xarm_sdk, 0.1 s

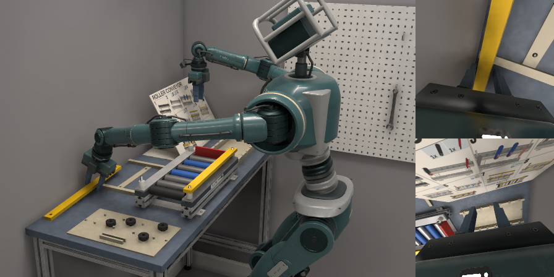R 540 -342 1020, 0 -1 -100, -2 -100 1, 38. L 690 223 824, 35 -5 -93, -94 -2 -35, 38. Base. Camera -318 1537 1586, 37 -86 -34, -92 -40 1
right.set_servo_cartesian([539.9, -341.7, 1019.9, 179.5, -0.3, -1.2])
right.set_gripper_position(293)
left.set_servo_cartesian([690.2, 222.9, 824.1, -159.3, -3.3, -89.9])
left.set_gripper_position(293)
base.move(0.0, 0.0, 0.0)

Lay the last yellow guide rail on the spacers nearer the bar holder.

right.set_servo_cartesian([539.8, -341.6, 1019.9, 179.5, -0.2, -1.2])
left.set_servo_cartesian([691.9, 222.5, 822.4, -159.1, -3.3, -90.0])
